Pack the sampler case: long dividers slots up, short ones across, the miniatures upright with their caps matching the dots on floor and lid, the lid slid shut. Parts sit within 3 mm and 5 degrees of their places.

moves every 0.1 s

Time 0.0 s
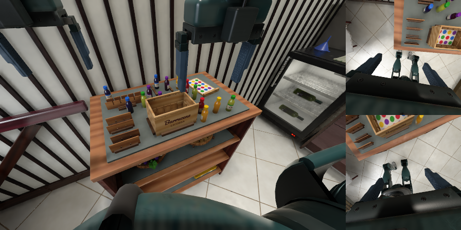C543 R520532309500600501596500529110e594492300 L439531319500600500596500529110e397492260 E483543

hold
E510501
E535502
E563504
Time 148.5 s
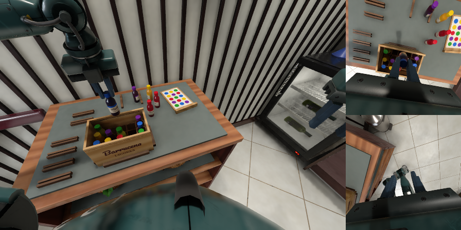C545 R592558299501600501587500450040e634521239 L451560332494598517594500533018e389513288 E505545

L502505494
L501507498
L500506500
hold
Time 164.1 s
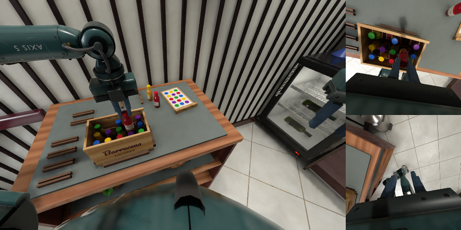C545 R592558299501600501587500450040e634521239 L463576325500600499594500534018e394516295 E505545

L500525500
L500526500
L499528500
L499524500
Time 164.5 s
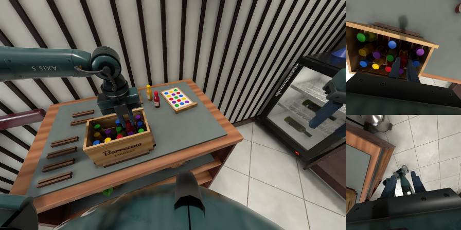C545 R592558299501600501587500450040e634521239 L462588325500600499594500534018e394521297 E505545

L500518500
L500510500
L500505500500500500510
L500502500500500500506
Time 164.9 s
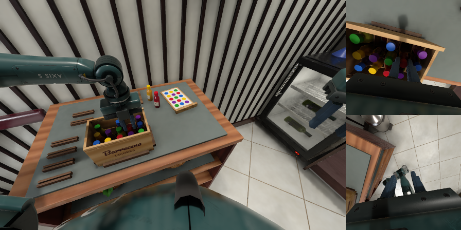C545 R592558299501600501587500450040e634521239 L462592325500600499594500534023e394523298 E505545

hold
hold
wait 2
L500487500
L501475503e502487498
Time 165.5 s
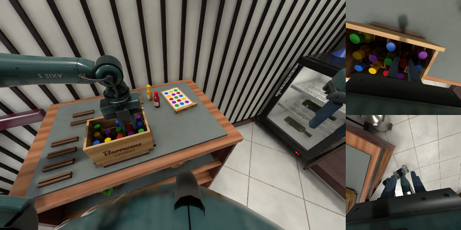C545 R592558299501600501587500450040e634521239 L462590325500600499594500534024e394523297 E505545

L506472516
L512476531
L516485544
L517494550500500500517
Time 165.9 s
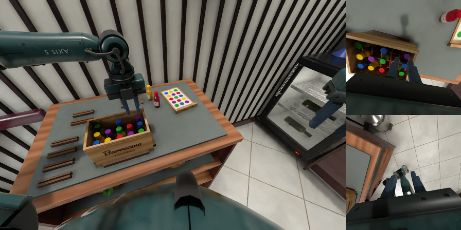C545 R592558299501600501587500450040e634521239 L467580338500600499594500534024e402518302 E505545

L518499552e537499522
L519501553
L518501552501501500500
L517501549
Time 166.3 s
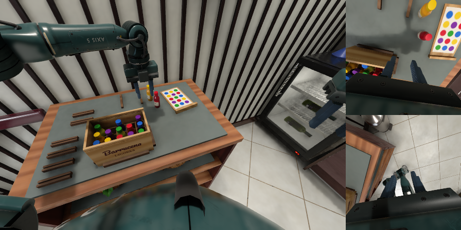C545 R592558299501600501587500450040e634521239 L475579360500600499594501534041e419519311 E505545

L514502543
L512504537
L510507530
L507510522
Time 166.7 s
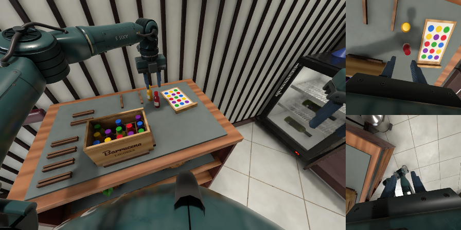C545 R592558299501600501587500450040e634521239 L480581377500600499594501534041e437524316 E505545

L503511512
L501510504
L500506501
L500502500
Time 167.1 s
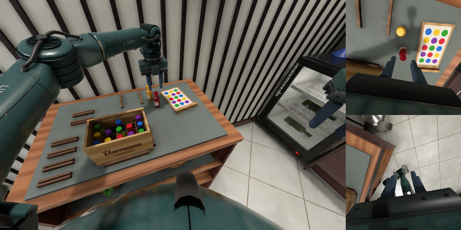C545 R592558299501600501587500450040e634521239 L481585380500600499594501534041e441527317 E505545

hold
hold
L499509500500500500489
L499518500
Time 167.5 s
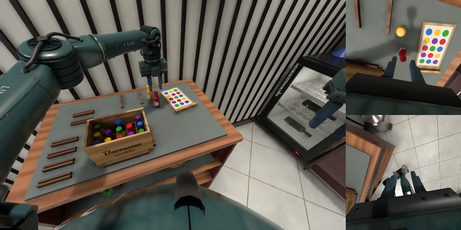C545 R592558299501600501587500450040e634521239 L481587380500600500594501533031e440527317 E505545

L499521500
L499517500
L500510500
hold
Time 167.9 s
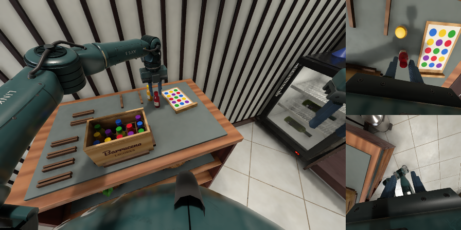C545 R592558299501600501587500450040e634521239 L481593380500600499594501533030e440531317 E505545

hold
L500499500500500500471
hold
hold
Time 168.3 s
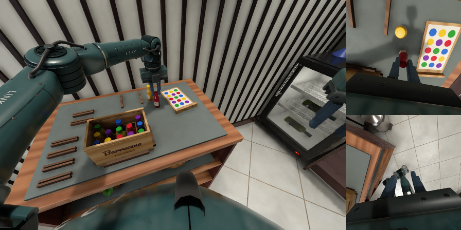C545 R592558299501600501587500450040e634521239 L481593380500600499594501533018e440531317 E505545

hold
L500498500
L500490500
L499479499
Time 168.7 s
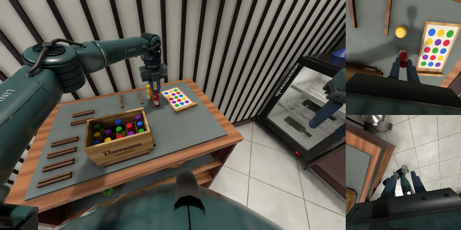C545 R592558299501600501587500450040e634521239 L481590380499600499594501533018e440530317 E505545

L496466495
L493456490
L488455483
L483460476
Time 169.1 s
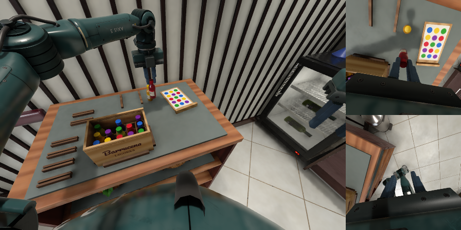C545 R592558299501600501587500450040e634521239 L477572374499600500594501534018e433521315 E505545

L477469469e459477485
L473476464
L471484461
L470490460
